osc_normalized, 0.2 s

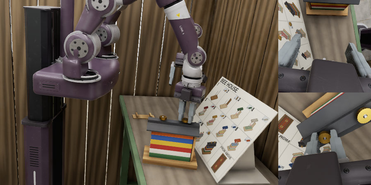R 436 -173 175, 1 1 -100, -92 39 0, 25. L 428 1 250, -7 -46 -88, -99 16 -1, 94. Base. Camera 321 -1108 555, -6 95 -31, 99 9 9

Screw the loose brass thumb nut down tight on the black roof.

[0.000, 0.001, 0.000, -0.010, 0.014, -0.644, 1.00, 0.000, 0.000, 0.000, 0.000, 0.000, 0.000, -1.00, 0.000, 0.000, 0.000]
